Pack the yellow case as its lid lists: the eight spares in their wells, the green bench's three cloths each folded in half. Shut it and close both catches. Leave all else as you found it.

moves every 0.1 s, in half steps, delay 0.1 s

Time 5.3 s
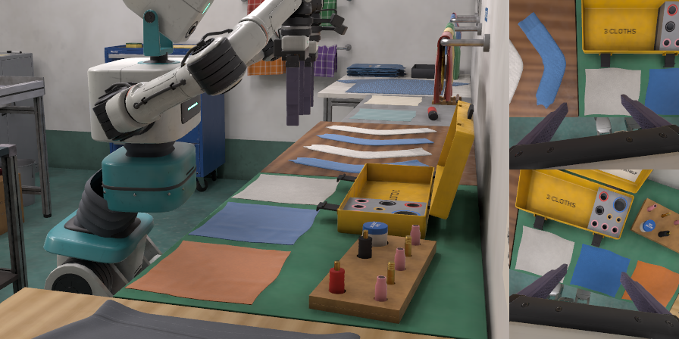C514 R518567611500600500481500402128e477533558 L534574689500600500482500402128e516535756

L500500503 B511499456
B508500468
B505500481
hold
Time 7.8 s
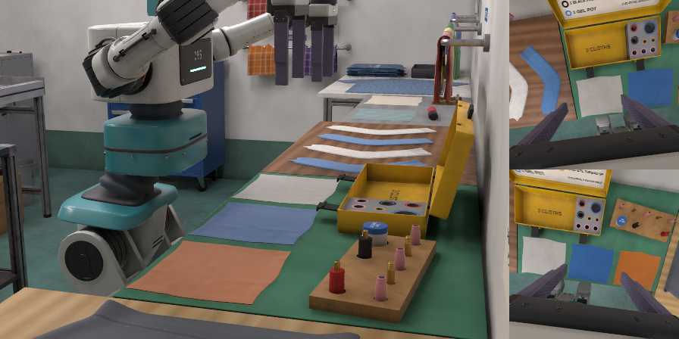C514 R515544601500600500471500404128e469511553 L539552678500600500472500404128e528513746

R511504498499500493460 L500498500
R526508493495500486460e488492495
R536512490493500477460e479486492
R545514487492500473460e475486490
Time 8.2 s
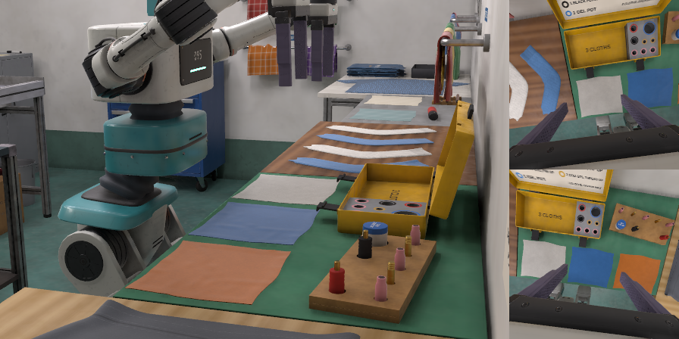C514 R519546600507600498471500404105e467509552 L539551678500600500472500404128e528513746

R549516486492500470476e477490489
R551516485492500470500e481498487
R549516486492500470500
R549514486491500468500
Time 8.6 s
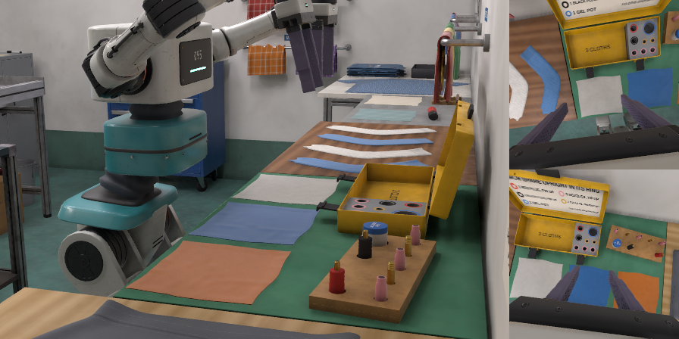C514 R530549597529595491471500404070e463509549 L539551678500600500471500404128e528513746

R549514486489500470500
R549514486491500471500
R549514486492498470500
R548512485492498470500
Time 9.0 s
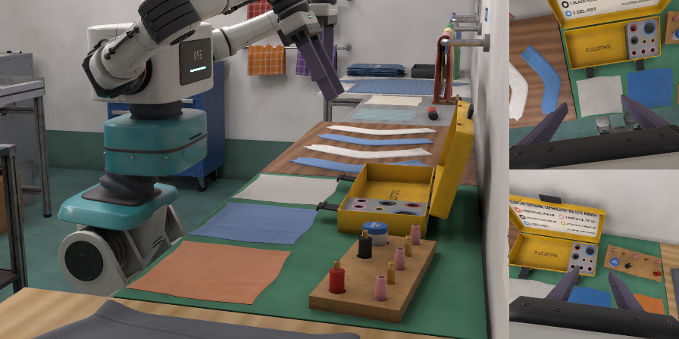C514 R541552594550585485471500404070e461512547 L539551678500600500472500404128e528513746

R546512486492500470500
R548512487492500470500
R548512487492500470500
R546510486492500470500
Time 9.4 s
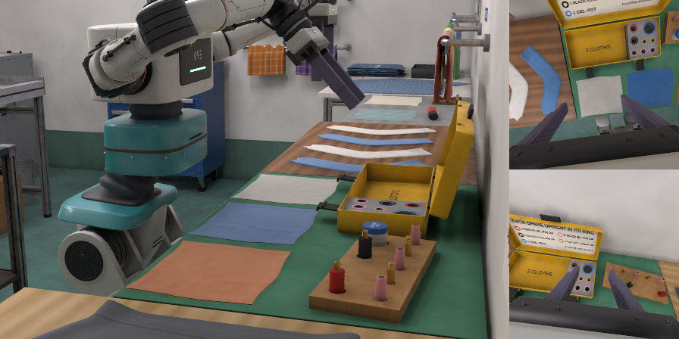C514 R551555591568571480471500404070e461517544 L539551678500600500472500404128e528513746

R543510489491500471500
R539510490490500474500
R530506492494500478500
R520502496498498486500e499508498
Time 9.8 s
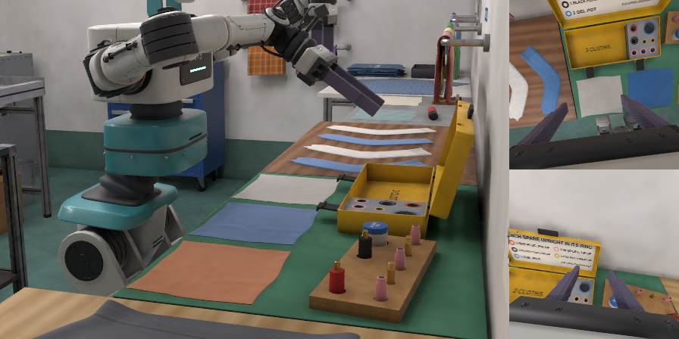C514 R560557589581554476471500404070e462522544 L539551678500600500472500404128e528513746

R509502498498500494500
hold
R500500500500500500500
hold
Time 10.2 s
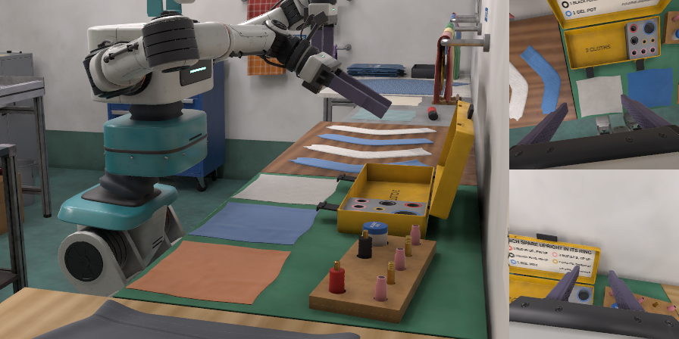C514 R562558588583550475471500404070e462522544 L539551678500600500472500404128e528513746

R499504498
R496516490502500506500
R491532478505500514500
R485548468507500523500
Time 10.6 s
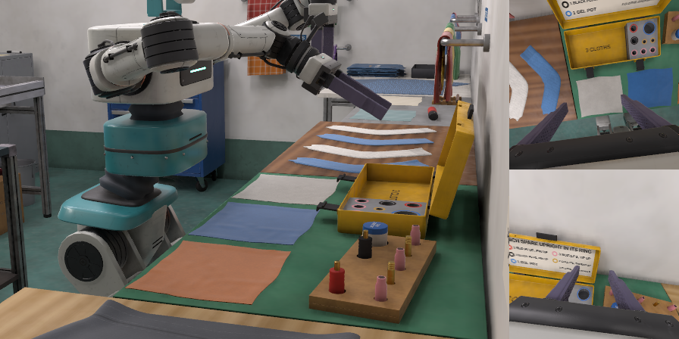C514 R561560587581553476472500404070e461523543 L539551678500600500472500404128e528513746

R483558462508500527500
R481562458508500530500
R481564458508500530500
R480564459509500529500
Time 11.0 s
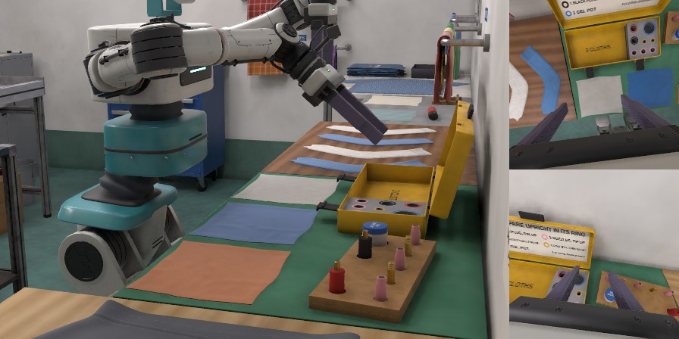C514 R558573578568570480472500404070e457526540 L539551678500600500472500404128e528513746

R480564459511500530500
R480562459509500532500
R480562459508500530500
R480558462508500527500
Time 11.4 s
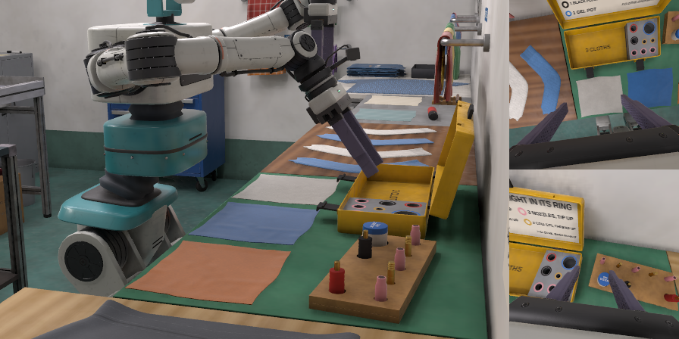C514 R553587569550585486472500404070e456529539 L539551678500600500472500404128e528513746

R480552465507500526500e508502503
R486540472504500520500e508502503
R493524483503500513500
R495514491
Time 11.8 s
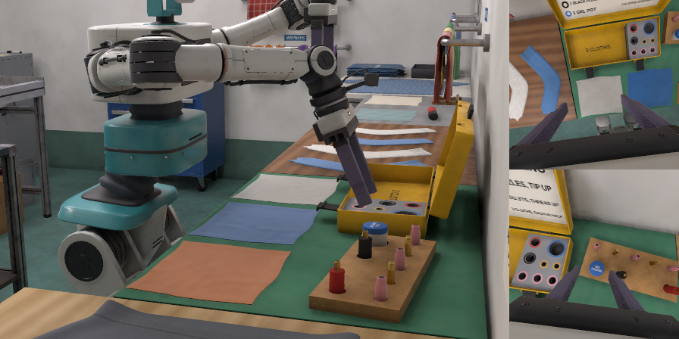C514 R550597562535593490472500404070e457531539 L539551678500600500472500404128e528513746

hold
hold
hold
R503508497
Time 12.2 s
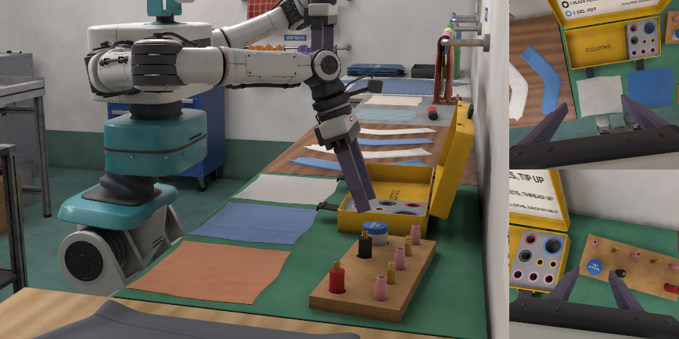C514 R549598562534594491472500404070e457531539 L539551678500600500472500404128e528513746

R506518498
R510528496
R513534497501500502500
R512538495
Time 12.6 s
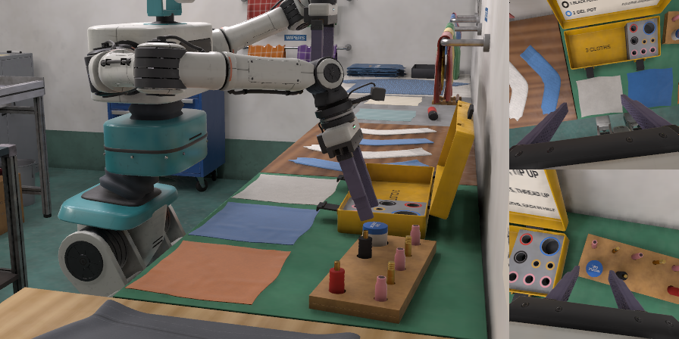C514 R551604561533594491472500404070e459533540 L539551678500600500472500404128e528513746

R512536495498502501500
R509528498
R507518499
hold
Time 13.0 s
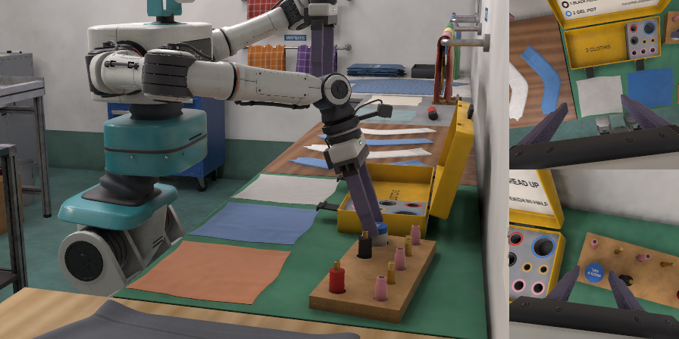C514 R553610560532594490471500404070e462535541 L539551678500600500472500404128e528513746

hold
hold
R500500500500500500494
hold
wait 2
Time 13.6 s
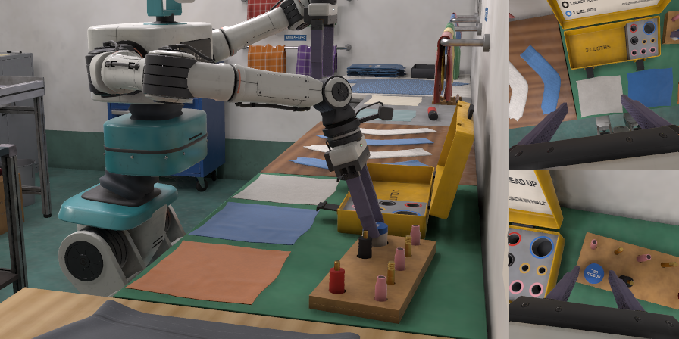C514 R553610560532594490471500404065e462536541 L539551678500600500472500404128e528513746

R500500500500500500494
hold
R500500500500500500494
hold
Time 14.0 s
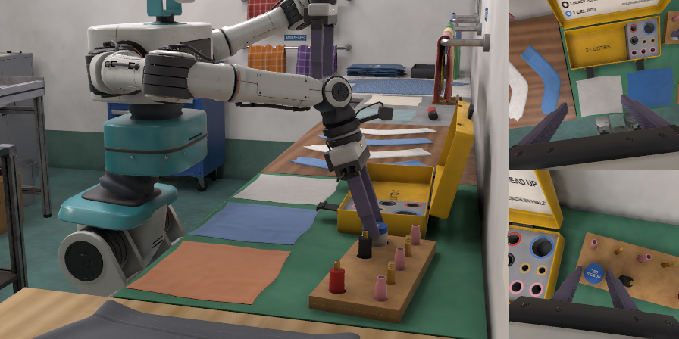C514 R553610560532594490471500404052e462536541 L539551678500600500472500404128e528513746

R500500500500500500494
hold
R500500500500500500494
hold
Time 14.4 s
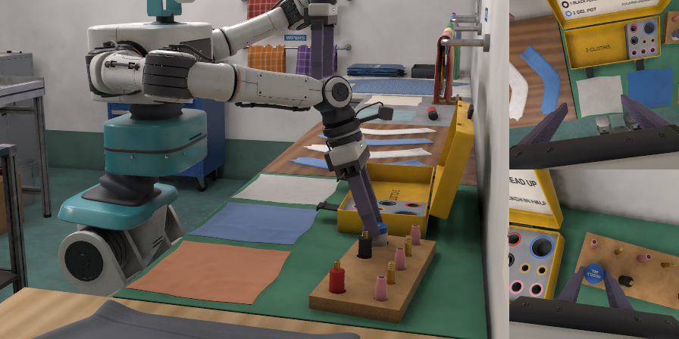C514 R553610560532594490471500404045e462536541 L539551678500600500472500404128e528513746

R500500500500500500494
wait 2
R500492500
R500484500
R500476500
R500470500
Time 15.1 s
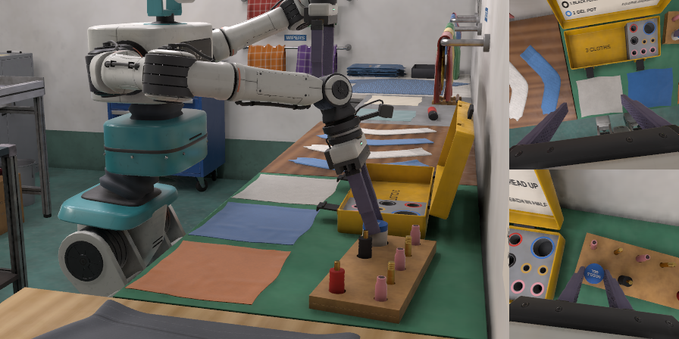C514 R553608560532594490471500404045e462535541 L539551678500600500472500404128e528513746

R500458500
R503450503
R510452515
R525460531
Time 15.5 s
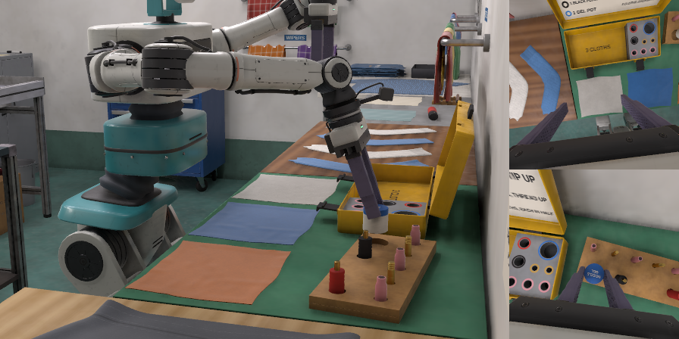C514 R554599560532594490471500404045e462531542 L539551678500600500472500404128e528513746

R538478549
R547492560e553488539
R551498567e557490546
R551498567e556498549
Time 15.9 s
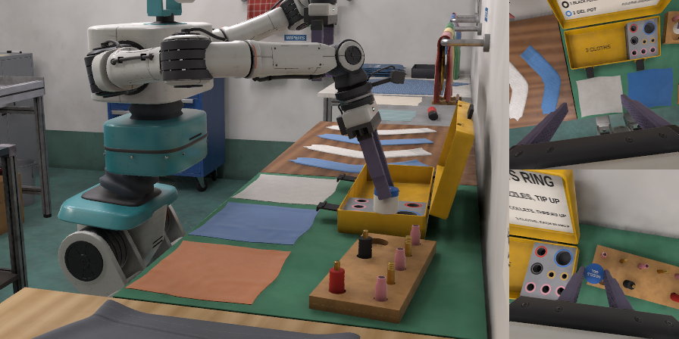C514 R563595572532594490471499404045e474528550 L539551678500600500472500404128e528513746

R545504564e549502547
R540508558e541502544
R528512547
R515516535
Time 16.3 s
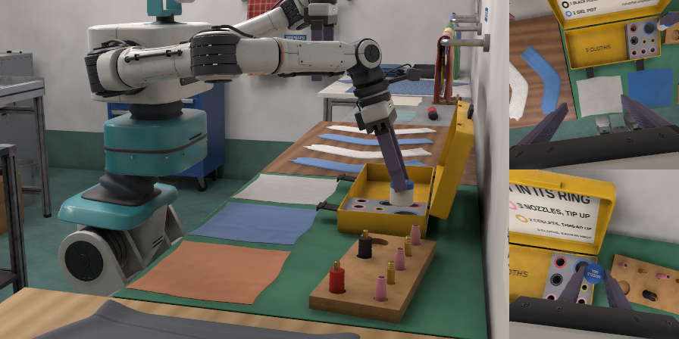C514 R572596585532594490471500404045e484529560 L539551678500600500472500404128e528513746

R507514523
R505510514
R502504509
hold
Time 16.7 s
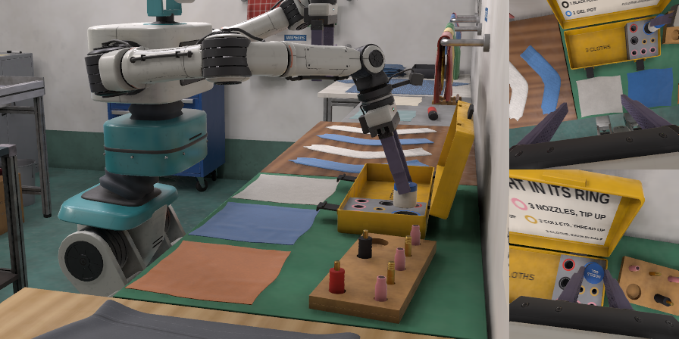C514 R574599590532594490471500404045e485530562 L539551678500600500472500404128e528513746

hold
hold
R502502499
R502508499
R502514499
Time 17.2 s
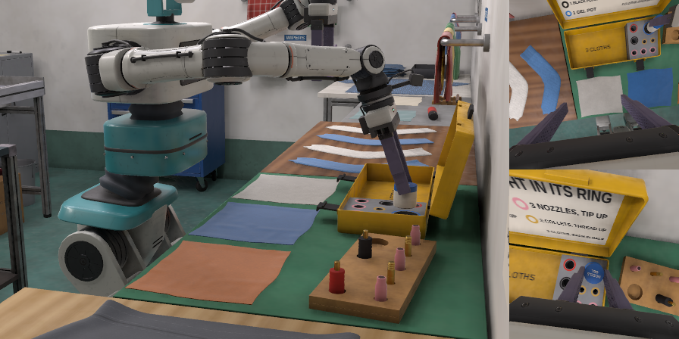C514 R574599590532594490471500404045e485531562 L539551678500600500472500404128e528513746

R503516500
R501518502
R500520500
R500520500
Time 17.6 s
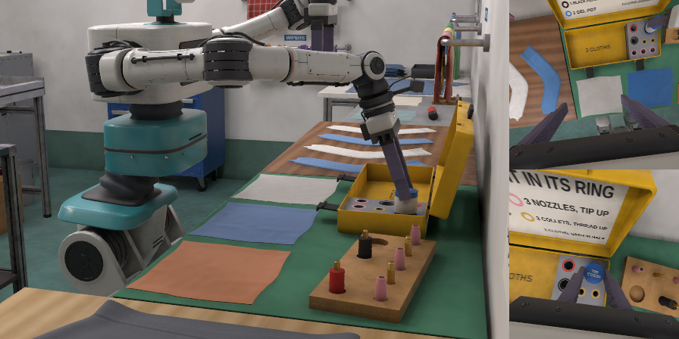C514 R574603590532594490471500404045e486533563 L539551678500600500472500404128e528513746

R500518500
R500518500
R500518500
R500514500
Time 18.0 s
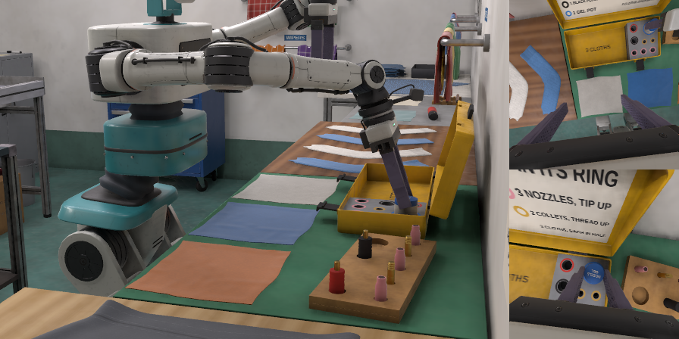C514 R574607590532594490471500404045e486535563 L539551678500600500472500404128e528513746

R500508500
hold
hold
hold
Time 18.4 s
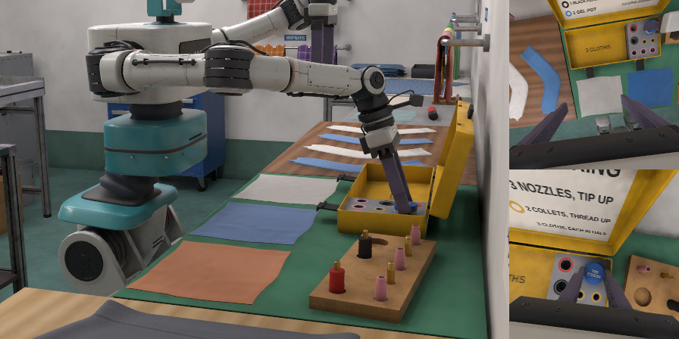C514 R574609590532594490471500404045e486535563 L539551678500600500472500404128e528513746

R500500500502500499514
R500500500502500499505
R500500500500500500500
hold
hold
